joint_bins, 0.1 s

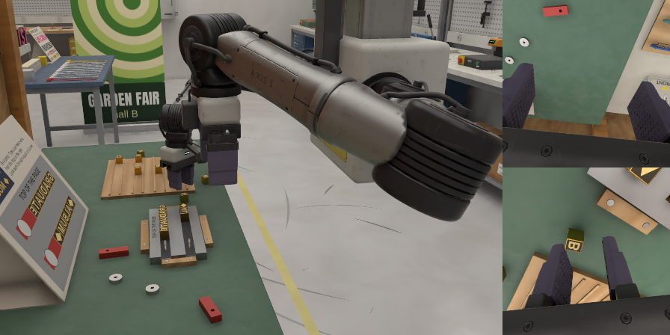R joints 80 56 -96 125 77 -82 118, 409 -237 66, 0 -1 -100, 74 67 -1, 33. L joints 107 70 -82 125 108 -106 57, 380 330 310, 0 0 -100, 0 100 0, 94. Torso joints 330. Base. Camera 464 1016 551, -18 -92 -34, -98 19 0

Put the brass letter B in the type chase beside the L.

125 133 130 127 127 129 147 90 128 128 128 128 128 128 128 255 128 128 128 128
